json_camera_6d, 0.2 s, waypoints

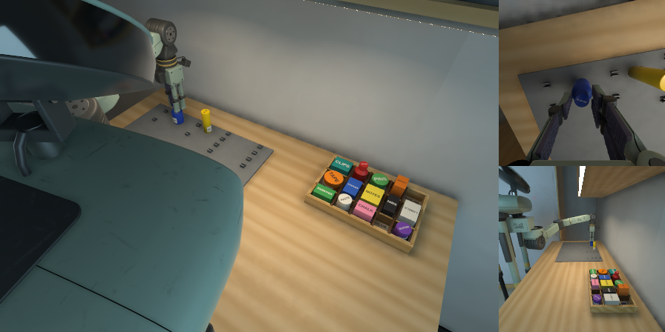R -261 -221 1040, -1 70 71, 74 48 -47, 33. Base. Camera 677, 0 -70 -71
{"arm": {"position": [-0.261, -0.221, 1.040], "rotation": [0.675, -0.522, 0.521, 0.738, 0.484, -0.471], "gripper": 0.033}, "base": [0.000, 0.000, 0.000]}

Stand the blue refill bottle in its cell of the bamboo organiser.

{"arm": {"position": [-0.261, -0.221, 1.040], "rotation": [0.668, -0.527, 0.525, 0.744, 0.479, -0.466], "gripper": 0.013}, "base": [0.000, 0.000, 0.000]}
